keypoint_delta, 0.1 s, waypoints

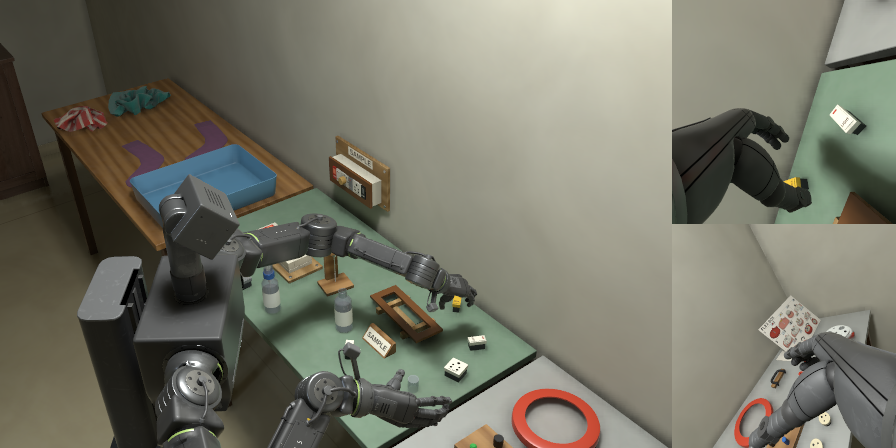R 117 973 916, 59 37 72, 75 9 -66, 81, tips 13 -10 103, 18 89 104, 3 90 105, -11 90 102, -24 88 86. L 266 1263 1483, 0 93 36, -99 7 -16, 57, tips 12 -4 105, 20 -74 105, 5 -74 105, -8 -34 55, -18 -33 50. Base. Camera 1378, -2 56 83, 100 4 0

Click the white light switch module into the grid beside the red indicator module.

R500500500500500501500500501 L540518466497501495504498504t500500500i500501500m500500500r500500500l501500499 B500500500
